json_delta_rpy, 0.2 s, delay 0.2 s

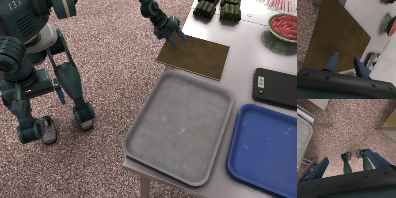R 479 44 237, 0 0 -100, 0 -100 0, 110. L 237 651 59, 36 57 -74, 39 63 67, 45. Camera 943 154 833, -51 25 -83, 42 91 2

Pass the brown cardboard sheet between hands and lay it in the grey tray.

{"left": {"position": {"x": -5.5, "y": -21.2, "z": 2.5}, "rotation": {"roll": 5.8, "pitch": -4.1, "yaw": -4.3}}}
